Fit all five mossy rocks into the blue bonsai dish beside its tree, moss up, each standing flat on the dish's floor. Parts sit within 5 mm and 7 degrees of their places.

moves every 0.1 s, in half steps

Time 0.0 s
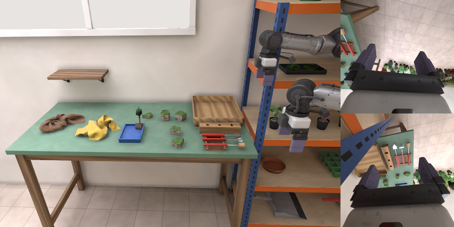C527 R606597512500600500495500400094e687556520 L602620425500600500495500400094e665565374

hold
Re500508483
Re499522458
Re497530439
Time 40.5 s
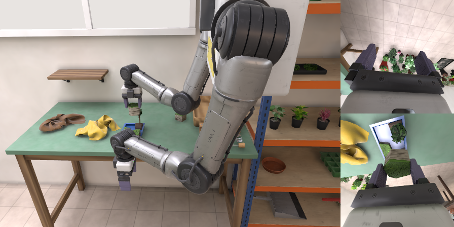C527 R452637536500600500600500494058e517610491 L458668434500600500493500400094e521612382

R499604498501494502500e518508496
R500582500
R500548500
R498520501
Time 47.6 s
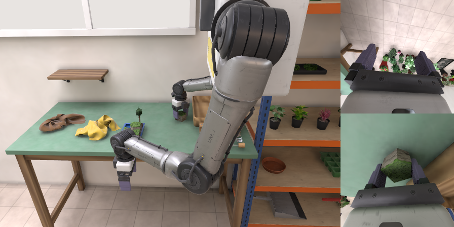C527 R514673575500600500582500557060e576596530 L458668434500600500493500400094e521612382

R495474498500504500500
R479442495501520502500
R460412489500538500500
R435394479500562500500e473520484
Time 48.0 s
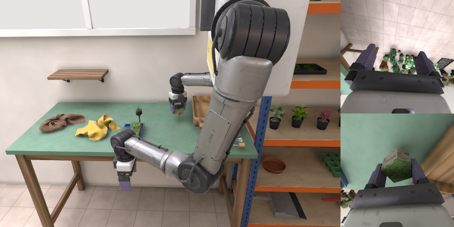C527 R509658573500600500592500539060e577596531 L458668434500600500493500400094e521612382

R418392472500580500500e442536476
R409396467500588500500e418540474
R407406468500590500500e401538474
R406434470500592500500e390536468
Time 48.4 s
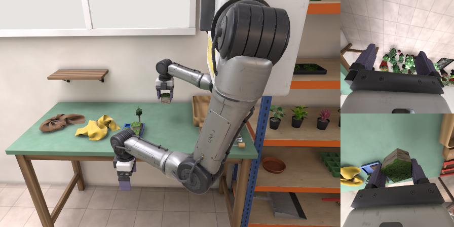C527 R492639567500600501599501484060e562604525 L458668434500600500494500400094e521612382

R407466468498592501500e383532459
R407486468498590501500e382526451
R407496468500590500500e385518446
R407498468500590500500e386508444
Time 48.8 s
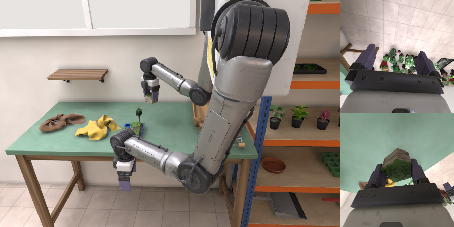C527 R470635559500600500560500420060e537609514 L458668434500600500493500400094e521612382

R409498467500590500500e390500442
R408498470500590500500e392490443
R410500469500588500500
R415498471500584500500
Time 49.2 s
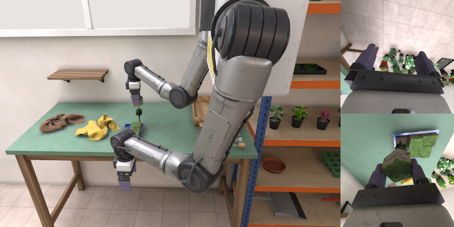C527 R451635552500600500498500400060e515608502 L458668434500600500493500400094e521612382

R427498474500574500500
R449500482500550500500
R473506491500526500500
R493526498500512500500
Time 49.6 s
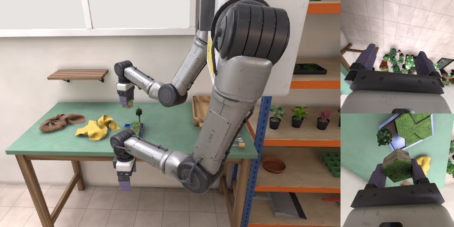C527 R442636548500600500466500406060e503603496 L458668434500600500493500400094e521612382

R500552500
R500576500
R500584500
R500566500
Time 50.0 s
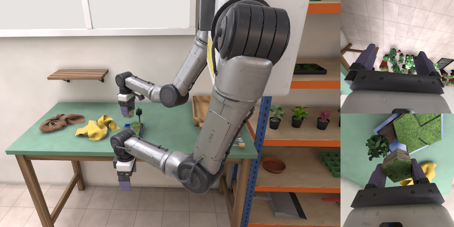C527 R442652548500600499465500406060e504604496 L458668434500600500493500400094e521612382

R500538500
R500514500
hold
hold
hold
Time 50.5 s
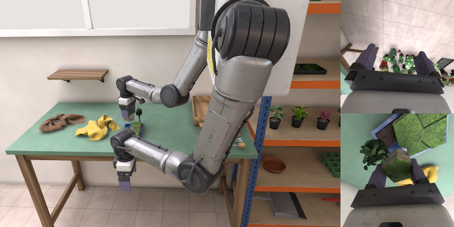C527 R442655548500600500465500406060e505604496 L458668434500600500493500400094e521612382

hold
R500504500
R499508498
R499512498
R498516501
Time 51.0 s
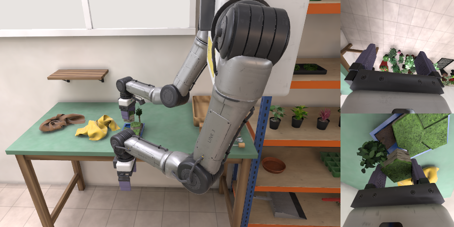C527 R442657548500600500465500406060e505604496 L458668434500600500493500400094e521612382

R498524501
R500532500
R502534499
R501532502
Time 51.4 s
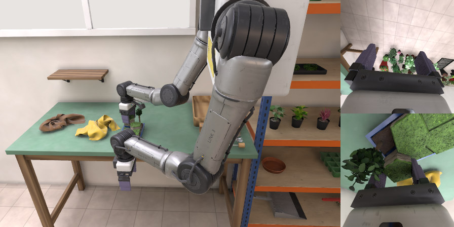C527 R442664548500600500465500406060e505604498 L458668434500600500493500400094e521612382

R501526502
R500520500
R500516500
R500512500
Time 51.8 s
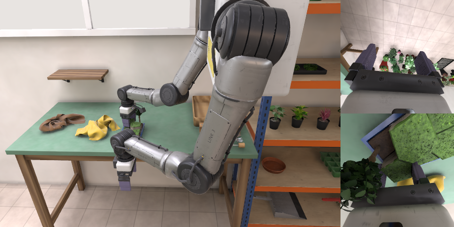C527 R442668548500600500465500406060e504604499 L458668434500600500493500400094e521612382

R500506500
R500504500
hold
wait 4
R500502500500498500510
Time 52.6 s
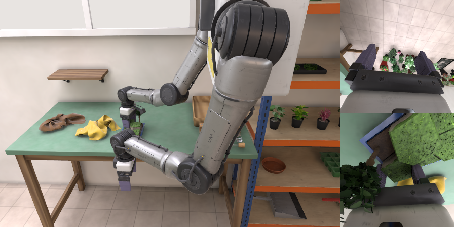C527 R442670548500600500466500406060e504604499 L458668434500600500493500400094e521612382

R500502500500498500507
R498502501500500500500
hold
hold
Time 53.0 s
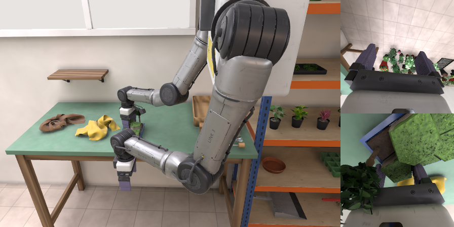C527 R442670548500600500466500406067e504604499 L458668434500600500493500400094e521612382

R500500500
R500494500
R502484499
R500460500
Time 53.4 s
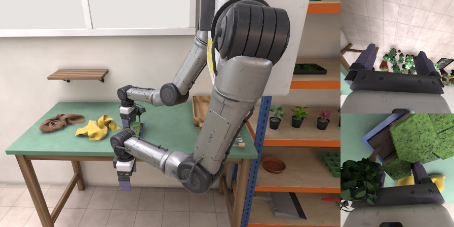C527 R442668548500600500466500406067e504604499 L458668434500600500493500400094e521612382

R500430500e499504481
R500406500
R498392501
R503396497499500498527
